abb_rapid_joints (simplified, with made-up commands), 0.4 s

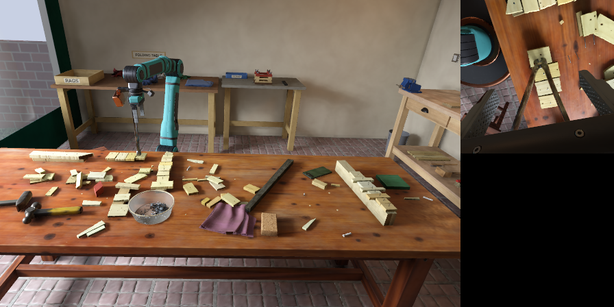R joints 12 -24 114 2 91 78, 395 -63 1028, -1 3 -100, 100 0 -1, 104. Base. Camera 1882 379 1543, -90 3 -44, 2 100 4
MoveAbsJ [11.8,-24.5,113.8,1.7,91.4,78.1], v10, fine, tool0;
g_MoveTo 104.2;
Set_base [0.0,0.0,0.0];

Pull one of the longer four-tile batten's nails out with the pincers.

MoveAbsJ [16.0,-23.9,114.1,1.7,90.7,73.8], v60, fine, tool0;
